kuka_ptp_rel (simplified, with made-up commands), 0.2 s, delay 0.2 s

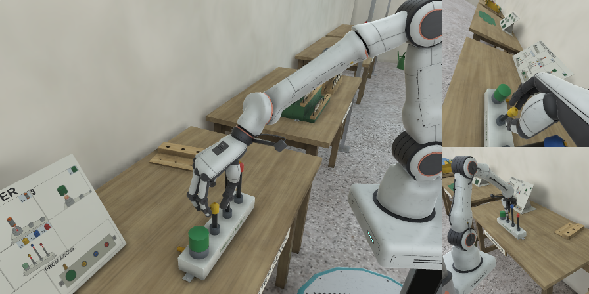R joints -1 10 118 45 29 -80, 627 105 140, 5 5 -100, 86 50 7, 31, tips 21 40 177, 33 92 178, 9 92 178, -14 57 93, -30 56 84. Torso joints 480. Base. Camera 585 794 697, 3 -88 -48, -100 -4 1

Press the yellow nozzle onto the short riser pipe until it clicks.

PTP_REL {A1 0.04, A2 -1.75, A3 -0.62, A4 -4.17, A5 1.80, A6 3.61}
GRIP(44.6)
SET_thumb({thumb_x 0.0, thumb_y -2.5, thumb_z 0.0})
SET_index({index_x 0.0, index_y 2.0, index_z 0.0})
SET_middle({middle_x 0.0, middle_y 2.5, middle_z 0.0})
SET_little({little_x -0.1, little_y -0.5, little_z 1.0})
